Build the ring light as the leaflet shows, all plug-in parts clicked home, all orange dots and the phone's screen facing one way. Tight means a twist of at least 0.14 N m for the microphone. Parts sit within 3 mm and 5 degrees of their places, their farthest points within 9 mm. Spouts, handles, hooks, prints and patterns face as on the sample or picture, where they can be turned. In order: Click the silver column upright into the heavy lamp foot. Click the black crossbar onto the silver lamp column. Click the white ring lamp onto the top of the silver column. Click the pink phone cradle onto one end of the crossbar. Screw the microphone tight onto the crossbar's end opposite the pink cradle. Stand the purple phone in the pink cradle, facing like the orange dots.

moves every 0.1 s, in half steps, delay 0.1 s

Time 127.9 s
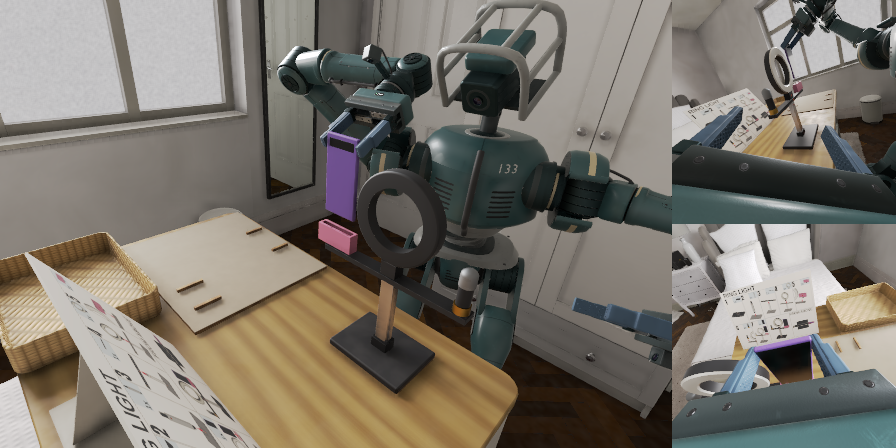C527 R503543405438548437429502571070e481522489 L592581355408491538528554579110e694573388

R499510499
R500506500
hold
hold
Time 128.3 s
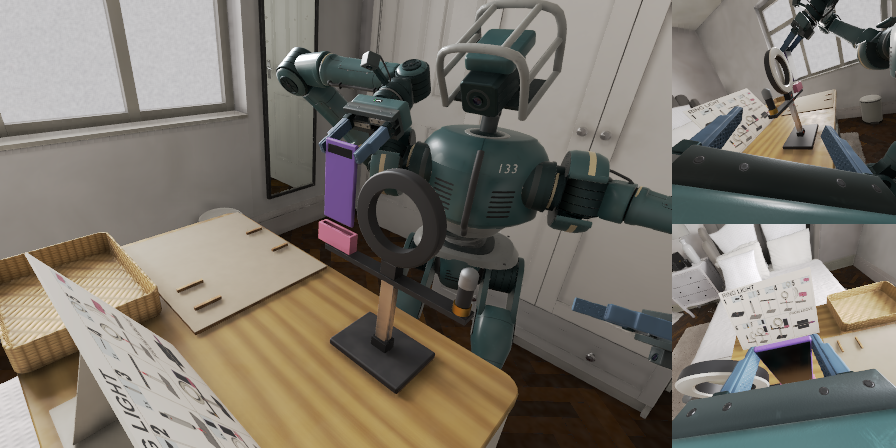C527 R503545404438547438430502571070e481522488 L592581355408491538528554579110e694573388

R499500501
hold
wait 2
R500502500497500500500
R500506500
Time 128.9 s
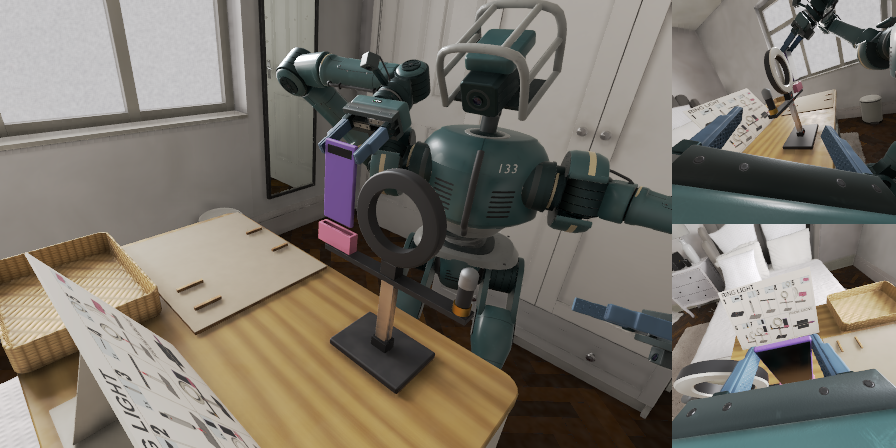C527 R503545405438547438430501571070e480522488 L592581355408491538528554579110e694573388

R500512500499500501500
R500514500
R500514500
R500514500
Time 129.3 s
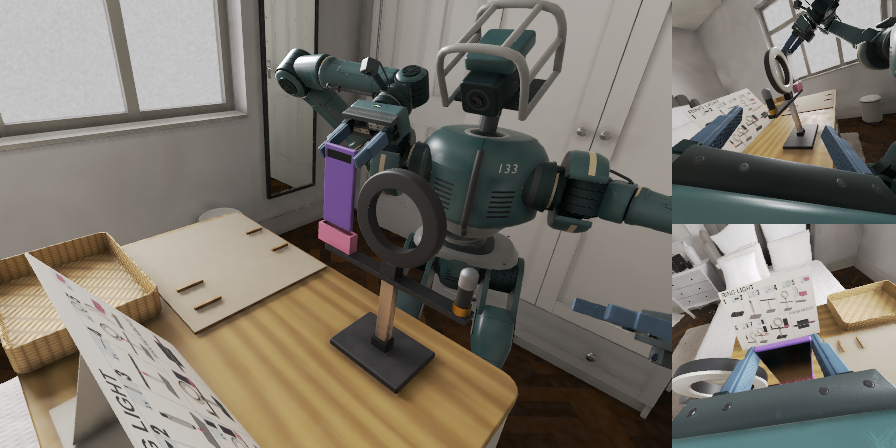C527 R503547405438546437430502571070e480523487 L592581355408491538528554579110e694573388

R500518500
R500524500
R500528500
R500528500
